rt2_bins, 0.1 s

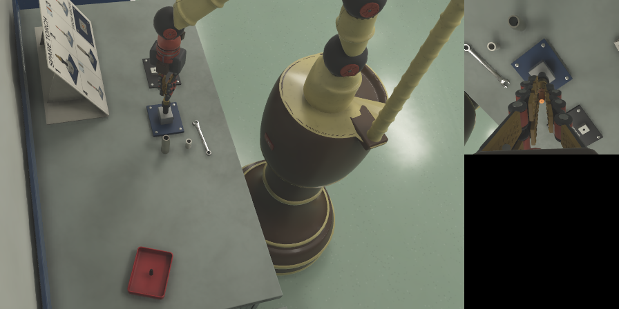R 518 -165 160, 0 1 -100, 72 -69 -1, 8. Base. Camera 932 759 1432, -33 -43 -84, -90 42 14

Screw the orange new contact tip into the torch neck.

0 128 127 128 128 128 84 254 128 128 128
